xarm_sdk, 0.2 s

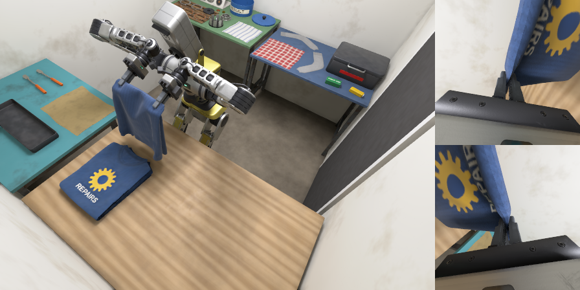R 371 -102 1162, 91 0 -42, 42 0 91, 8. L 373 105 1163, 91 -1 -42, -42 1 -91, 8. Base. Camera 815 663 1841, -52 -30 -80, -59 81 8
right.set_servo_cartesian([371.1, -101.7, 1162.4, 114.9, -0.1, 89.8])
right.set_gripper_position(61)
left.set_servo_cartesian([372.9, 104.6, 1163.1, -114.9, 0.1, -90.4])
left.set_gripper_position(60)
base.move(0.0, 0.0, 0.0)

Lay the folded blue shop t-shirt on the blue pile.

right.set_servo_cartesian([370.7, -106.2, 1157.4, 115.4, 0.1, 90.3])
right.set_gripper_position(42)
left.set_servo_cartesian([371.6, 99.7, 1158.2, -115.3, 0.0, -89.9])
left.set_gripper_position(41)
base.move(-0.2, 0.1, 0.0)
